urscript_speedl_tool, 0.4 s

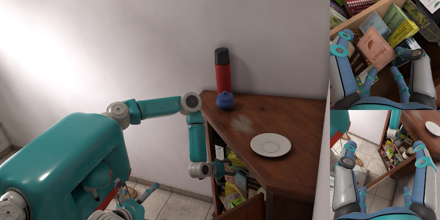R -168 649 594, 27 57 77, 75 38 -54, 126, tips 0 -73 123, 72 0 123, 0 72 123, -72 0 123. L 142 982 1062, 65 56 51, -65 6 76, 52, tips 0 34 124, 76 0 119, 0 -32 123, -25 0 122. Camera 1153, -8 50 86, 99 16 0

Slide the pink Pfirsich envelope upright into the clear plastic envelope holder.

speedl(in_tool([0.000, 0.000, 0.000, 0.00, 0.00, 0.00]), a=5) # right
rq_move(0) # right
set_thumb([0.000, 0.000, 0.000]) # right
set_index([0.000, 0.000, 0.000]) # right
set_middle([0.000, 0.000, 0.000]) # right
set_ring([0.000, 0.000, 0.000]) # right
speedl(in_tool([-0.050, 0.010, 0.117, 0.06, -0.27, 0.14]), a=5) # left
rq_move(179) # left
set_thumb([0.000, 0.000, 0.000]) # left
set_index([0.000, 0.000, 0.000]) # left
set_middle([0.000, 0.000, 0.000]) # left
set_ring([0.000, 0.000, 0.000]) # left
